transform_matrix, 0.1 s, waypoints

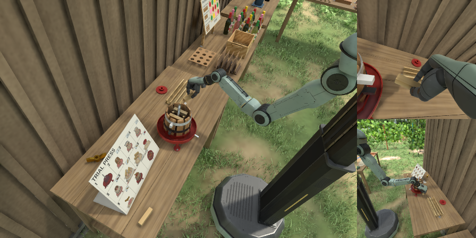R 665 -285 166, 13 12 -98, 84 -54 5, 6, tips 19 37 148, 21 72 150, 8 52 77, -13 51 68. Base. Camera 532 804 1158, 12 -65 -75, -96 -27 8
matrix: 0.522 0.843 0.133 0.665 0.835 -0.537 0.124 -0.285 0.176 0.047 -0.983 0.166; gripper: 0.006; thumb: 0.019 0.037 0.148; index: 0.021 0.072 0.150; middle: 0.008 0.052 0.077; ring: -0.013 0.051 0.068
base: 0.000 0.000 0.000

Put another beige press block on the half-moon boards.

matrix: 0.482 0.867 0.124 0.655 0.857 -0.497 0.136 -0.246 0.179 0.041 -0.983 0.234; gripper: 0.000; thumb: 0.021 0.050 0.145; index: 0.023 0.058 0.146; middle: 0.008 0.053 0.076
